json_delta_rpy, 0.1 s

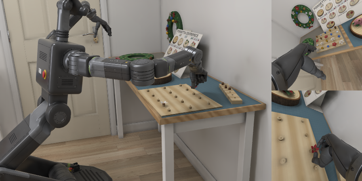R 608 -407 42, 0 0 -100, 86 51 0, 9, tips 17 29 107, 18 63 108, 6 43 70, -10 40 62, -21 40 56. L 477 394 265, 0 0 -100, -100 0 0, 96, tips 15 12 123, 21 -106 124, 4 -106 125, -13 -107 122, -28 -104 102. Base. Camera -377 -1479 501, 48 82 -30, 85 -52 -5

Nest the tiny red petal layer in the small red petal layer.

{"right": {"position": {"x": 0.0, "y": 0.1, "z": -0.3}, "grip": 0.00, "middle": {"middle_x": 0.0, "middle_y": 0.0, "middle_z": -1.1}}}
